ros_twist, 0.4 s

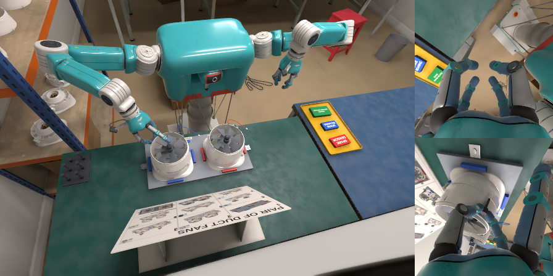R 410 -308 106, 32 34 -88, -72 69 0, 7, tips 0 -10 123, 92 0 113, 0 11 123, -93 0 111. L 303 265 180, 1 -1 -100, -6 -100 1, 31, tips 0 22 123, 22 0 123, 0 -22 123, -22 0 123. Base. Camera 846 -262 764, -50 20 -84, 28 96 6

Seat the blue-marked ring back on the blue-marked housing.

right_twist: {linear: {x: 0.002, y: 0.000, z: 0.009}, angular: {x: 0.00, y: 0.00, z: 0.00}}
right_gripper: {position: 0.000}
right_thumb: {thumb_x: 0.000, thumb_y: -0.002, thumb_z: 0.003}
right_index: {index_x: -0.011, index_y: 0.000, index_z: 0.009}
right_middle: {middle_x: 0.000, middle_y: 0.004, middle_z: 0.002}
right_ring: {ring_x: 0.009, ring_y: 0.000, ring_z: 0.007}
left_twist: {linear: {x: 0.000, y: 0.000, z: 0.000}, angular: {x: 0.00, y: 0.00, z: 0.00}}
left_gripper: {position: 0.031}
left_thumb: {thumb_x: 0.000, thumb_y: 0.000, thumb_z: 0.000}
left_index: {index_x: 0.000, index_y: 0.000, index_z: 0.000}
left_middle: {middle_x: 0.000, middle_y: 0.000, middle_z: 0.000}
left_ring: {ring_x: 0.000, ring_y: 0.000, ring_z: 0.000}
cmd_vel: {linear: {x: 0.000, y: 0.000}, angular: {z: 0.000}}
